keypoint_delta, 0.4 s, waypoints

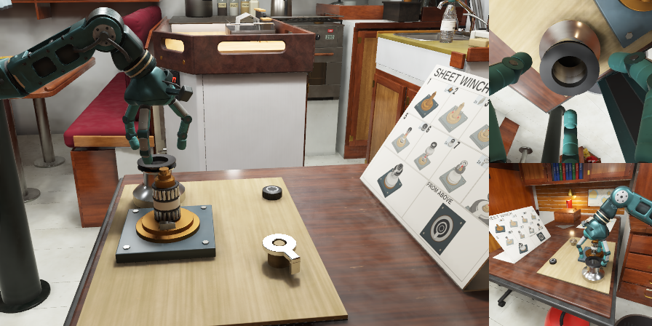R -183 294 853, 0 100 0, -90 0 -44, 93, tips 0 -55 152, 47 27 152, -47 27 153. Base. Camera 417, 0 36 93, 100 1 0

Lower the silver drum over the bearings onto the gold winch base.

R502521499491501496510501506t500508500i495497500m505497500 B500500500
